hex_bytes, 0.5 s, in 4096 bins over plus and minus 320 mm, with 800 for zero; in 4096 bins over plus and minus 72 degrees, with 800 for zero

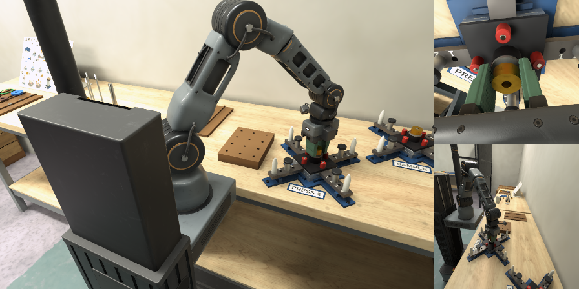R 289 518 755, 0 100 -1, 91 0 41, 32. Base. Camera 1465, -3 54 84, 100 5 0

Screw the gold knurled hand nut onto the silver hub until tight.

7FF80180081A803EA1B08800800800
